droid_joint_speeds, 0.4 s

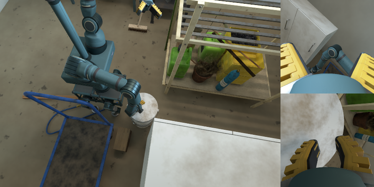R joints 10 80 -27 103 112 50 -97, 466 -193 628, 34 56 -76, 39 65 66, 33. L joints 1 -4 0 123 76 58 88, 461 92 1307, 39 -91 -13, -81 -41 43, 87. Torso joints 117. Camera 533 -601 1922, -7 37 -93, 98 17 0

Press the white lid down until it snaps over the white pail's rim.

[-0.03, -0.39, -0.19, 0.47, -0.17, 0.16, -0.08, 0.13, 0.00, -0.01, 0.00, -0.01, -0.01, 0.00, 0.01, 0.00, -0.004]
